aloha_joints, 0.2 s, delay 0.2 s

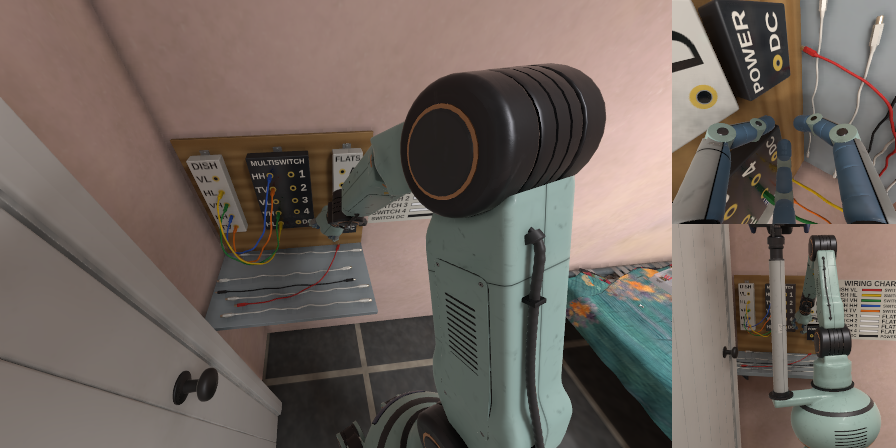R joints 2 15 120 109 2 122, 553 -19 1020, 62 0 -78, -48 79 -38, 26, tips 0 -21 146, 19 11 147, -18 11 147. Torso joints 288. Base. Head -25 43. Camera 47 175 1544, 66 -31 -69, -42 -91 0
[0.044, 0.265, 2.093, 1.895, 0.029, 2.123, 0.18, 0.000, -0.021, 0.146, 0.019, 0.011, 0.147, -0.018, 0.011, 0.147, 0.288, 0.000, 0.000, 0.000, -0.434, 0.759]

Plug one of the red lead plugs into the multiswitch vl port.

[-0.050, 0.432, 2.049, 1.489, -0.254, 2.414, 0.18, 0.000, -0.021, 0.146, 0.017, 0.011, 0.147, -0.018, 0.011, 0.147, 0.288, 0.000, 0.000, 0.000, -0.434, 0.759]
